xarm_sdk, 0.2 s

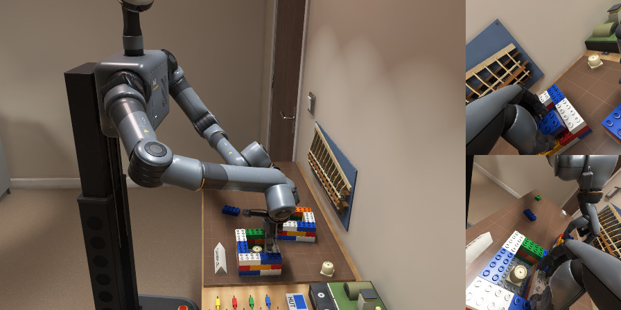R 517 -271 104, 0 -1 -100, -1 100 -1, 42, tips 17 17 124, 26 76 125, 6 76 125, -13 40 66. L 566 -85 108, 1 -1 -100, -100 0 -1, 28, tips 17 -24 124, 26 -69 125, 6 -68 125, -13 -42 58. Base. Camera 477 -1283 825, -7 91 -40, 100 8 2
right.set_servo_cartesian([517.1, -271.4, 104.3, -179.5, -0.2, -179.2])
right.set_gripper_position(371)
right.move_thumb(16.5, 17.3, 123.7)
right.move_index(26.2, 75.8, 124.6)
right.move_middle(5.6, 75.7, 124.9)
right.move_ring(-13.1, 40.3, 66.4)
left.set_servo_cartesian([566.5, -84.9, 107.7, -179.2, -0.5, -90.0])
left.set_gripper_position(246)
left.move_thumb(16.6, -24.1, 123.8)
left.move_index(25.5, -68.8, 124.5)
left.move_middle(5.6, -68.1, 124.9)
left.move_ring(-13.5, -42.5, 57.8)
base.move(0.0, 0.0, 0.0)

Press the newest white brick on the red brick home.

right.set_servo_cartesian([517.0, -271.1, 104.4, -179.5, -0.2, -179.2])
right.move_thumb(16.7, 17.3, 123.6)
right.move_index(26.6, 75.8, 124.6)
right.move_ring(-13.1, 39.9, 66.0)
left.set_servo_cartesian([566.4, -84.7, 107.0, -179.3, -0.5, -90.0])
left.set_gripper_position(113)
left.move_thumb(16.7, -31.1, 122.6)
left.move_index(25.6, -66.3, 124.1)
left.move_middle(5.6, -64.6, 123.9)
left.move_ring(-13.4, -42.5, 57.7)
base.move(-0.1, 0.0, 0.0)
